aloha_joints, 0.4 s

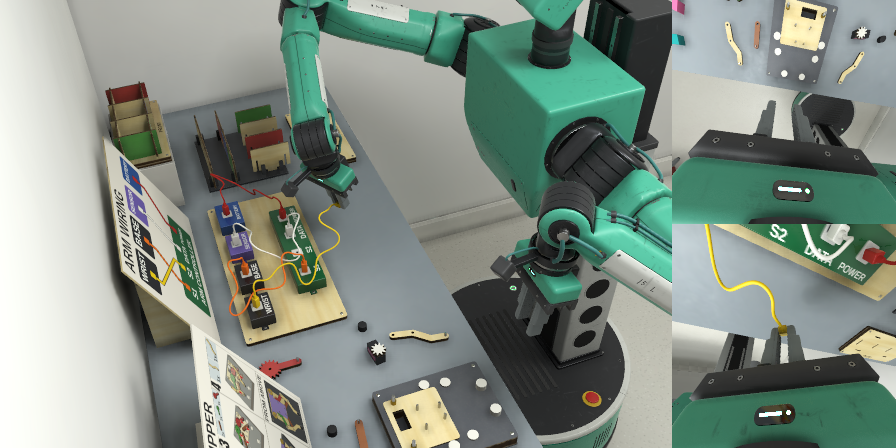R joints 108 23 -110 107 -64 86 -135, 467 -78 117, -26 -16 -95, 52 -85 0, 11. L joints 131 98 -96 131 106 -113 36, 336 462 260, 14 -1 -99, -1 -100 1, 25. Torso joints 525. Base. Camera 802 1089 1143, -20 -72 -67, -95 32 -6
[2.294, 1.707, -1.676, 2.288, 1.845, -1.969, 0.632, 0.23, 1.889, 0.409, -1.918, 1.860, -1.118, 1.503, -2.360, 0.10, 0.525, 0.000, 0.000, 0.000]

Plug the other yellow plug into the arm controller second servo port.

[2.293, 1.709, -1.677, 2.288, 1.843, -1.968, 0.631, 0.23, 1.942, 0.487, -1.909, 1.952, -1.407, 1.251, -2.148, 0.00, 0.525, 0.000, 0.000, 0.000]
